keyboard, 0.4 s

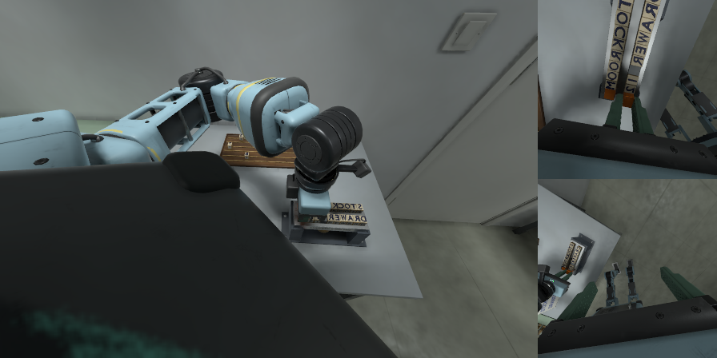R 315 87 -15, 0 100 0, 65 0 -76, 110. L 78 364 196, 0 100 0, -7 0 -100, 17. Base. Head 50 51. Camera 481, 0 78 63, 100 0 0

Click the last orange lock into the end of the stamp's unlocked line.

L> d1 f7 x17
